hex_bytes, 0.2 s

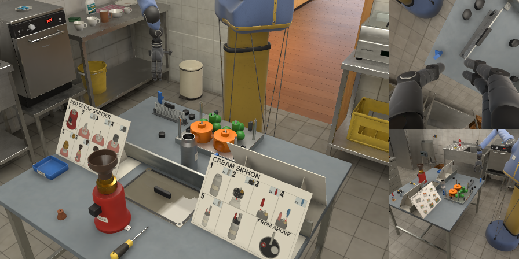R -219 963 2102, 0 100 -1, -10 -1 -99, 41, tips 0 -33 177, 15 31 178, -15 31 178. Base. Camera 1192, 0 54 84, 100 1 0

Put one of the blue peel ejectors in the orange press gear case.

7CE77A87780080A4E8BDB8008008008007F28018007F2801800801803
